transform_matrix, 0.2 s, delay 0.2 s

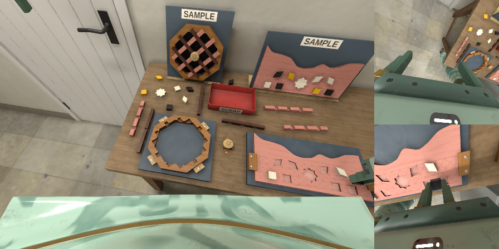R 208 -508 80, 0 0 -100, -17 -98 0, 23. L 510 413 399, 0 0 -100, 0 -100 0, 110. Base. Head 0 60. Camera 105 0 585, 50 0 -87, 0 -100 0
right matrix: 0.985 -0.173 0.002 0.208 -0.173 -0.985 0.000 -0.508 0.002 -0.001 -1.000 0.080; gripper: 0.023
left matrix: 1.000 0.000 -0.003 0.510 0.000 -1.000 -0.002 0.413 -0.003 0.002 -1.000 0.399; gripper: 0.110
base: 0.000 0.000 0.000
head: 0.000 1.051

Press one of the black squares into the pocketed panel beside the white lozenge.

right matrix: 0.985 -0.174 -0.002 0.188 -0.174 -0.985 -0.004 -0.522 -0.001 0.005 -1.000 0.057; gripper: 0.000
left matrix: 1.000 0.000 -0.003 0.511 0.000 -1.000 -0.001 0.414 -0.003 0.001 -1.000 0.399
